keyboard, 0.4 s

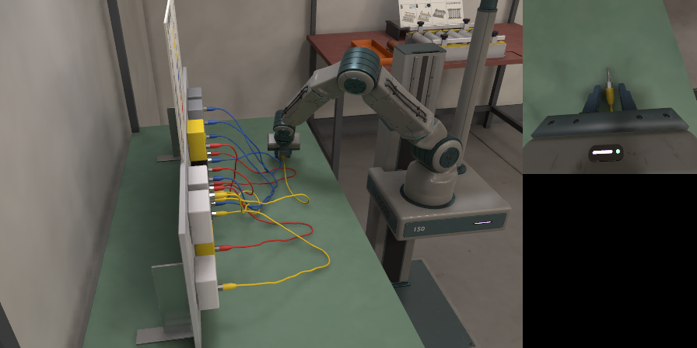R 58 806 1459, -1 82 57, 100 1 1, 32. Base. Camera 821, -1 52 85, 100 2 0

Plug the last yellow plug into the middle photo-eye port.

> x32
